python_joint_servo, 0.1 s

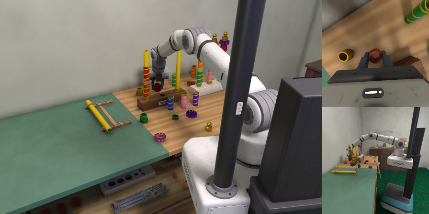R joints -17 70 52 -7 44 -158, 809 215 827, 26 0 -96, -1 -100 0, 37. Torso joints 531. Base. Camera -639 410 1547, 85 -13 -50, -14 -99 1
arm.servo_j([-0.303, 1.220, 0.909, -0.120, 0.762, -2.756])
arm.gripper.move(0.037)
torso.move(0.531)
base.move(0.000, 0.000, 0.000)

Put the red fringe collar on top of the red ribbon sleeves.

arm.servo_j([-0.324, 1.156, 0.882, -0.103, 0.870, -2.736])
arm.gripper.move(0.027)
